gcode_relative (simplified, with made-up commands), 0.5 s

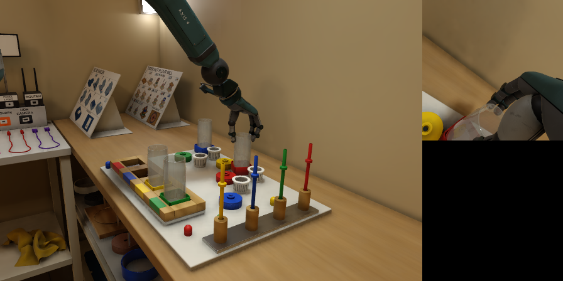R 757 -41 130, 1 3 -100, 99 -13 0, 46, tips 15 16 125, 21 76 125, 4 78 125. Base. Camera 137 -797 418, 53 80 -30, 84 -55 2

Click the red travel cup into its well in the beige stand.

G91 G1 X-45.7 Y42.8 Z45.2 A-0.3 B0.1 C4.0 S31.9
